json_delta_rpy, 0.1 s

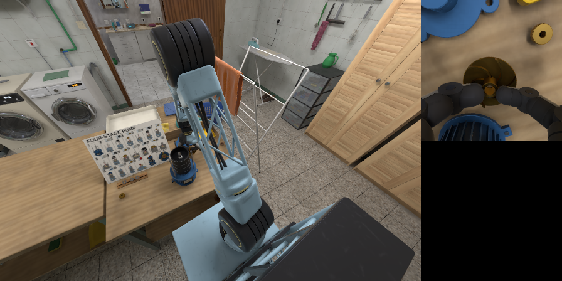R 614 -36 870, 5 -3 -100, -48 -88 0, 13, tips 0 -21 159, 30 99 175, 0 15 161, -30 104 172. Base. Camera 9 162 1632, 58 -35 -73, -51 -86 0

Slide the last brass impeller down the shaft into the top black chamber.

{"arm": {"position": {"x": -0.2, "y": 0.2, "z": 21.7}, "grip": 0.00}}
